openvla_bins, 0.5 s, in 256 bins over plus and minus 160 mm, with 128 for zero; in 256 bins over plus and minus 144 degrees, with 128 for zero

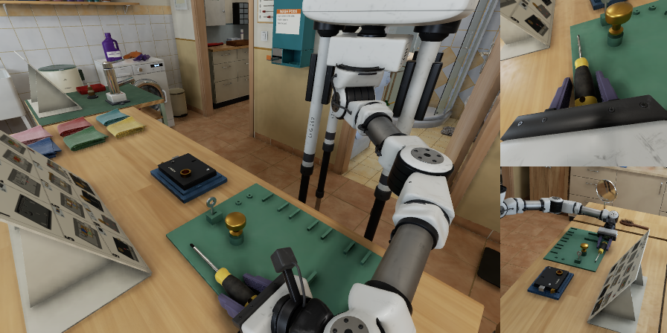R -21 215 432, -60 9 80, 73 -36 58, 46. Base. Camera 435, -1 -85 -52

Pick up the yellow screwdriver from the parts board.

128 128 128 128 128 128 1 128 128 128
